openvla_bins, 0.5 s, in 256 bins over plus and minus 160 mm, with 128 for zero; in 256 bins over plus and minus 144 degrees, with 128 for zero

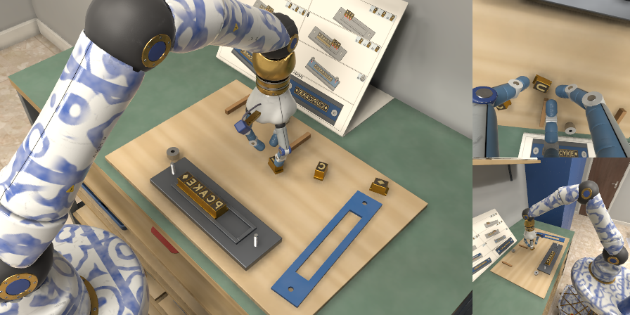R 65 -24 1006, 1 69 72, -38 -67 64, 34, tips 0 -43 147, 13 8 147, -13 8 146. Base. Camera 778, -2 -69 -72

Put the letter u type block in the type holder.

131 132 135 128 127 127 61 128 128 128 128 128 128 128 128 128 128 128 128
